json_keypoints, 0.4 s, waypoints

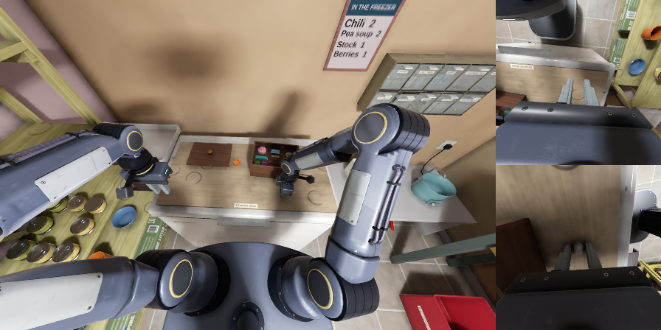R 420 -151 31, 0 0 -100, -99 11 0, 28. L 293 289 262, 0 0 -100, 1 100 0, 20. Base. Head 2 53. Camera 46 3 737, 60 2 -80, 4 -100 0
{"right": {"points": [420.4, -150.6, 150.8, 443.9, -153.8, 30.8, 396.2, -148.6, 30.9]}, "left": {"points": [292.8, 289.2, 382.4, 292.6, 308.7, 262.3, 292.4, 268.7, 262.5]}, "base": [0.0, 0.0, 0.000], "head": [0.036, 0.926]}

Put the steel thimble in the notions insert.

{"right": {"points": [419.6, -150.8, 151.1, 436.3, -153.3, 31.2, 403.5, -149.4, 31.1]}, "left": {"points": [292.9, 289.4, 382.3, 292.8, 309.0, 262.2, 292.5, 268.9, 262.4]}, "base": [0.7, -0.4, 0.001]}
